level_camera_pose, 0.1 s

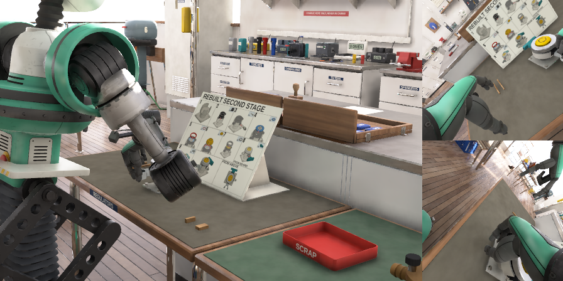R -223 489 1598, 15 98 9, -61 2 80, 4, tips 17 33 124, 16 60 125, 6 43 75, -10 40 66, -22 39 60. L -369 383 1817, -1 100 1, -89 0 -45, 92, tips 15 7 124, 24 -101 125, 6 -100 125, -10 -40 66, -21 -39 60. Base. Camera 545, 0 23 97, 100 -1 0
R444622649515598509439502580004t500500500i500500500m500500500r500500500l500500500 L408596704499600501411500455092t500500500i500500500m500500500r500500500l500500500 B500500500

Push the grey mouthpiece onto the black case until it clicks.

R445622650515598509440502580004t495500500i500501500l501500500 L408596704499600501411500455093
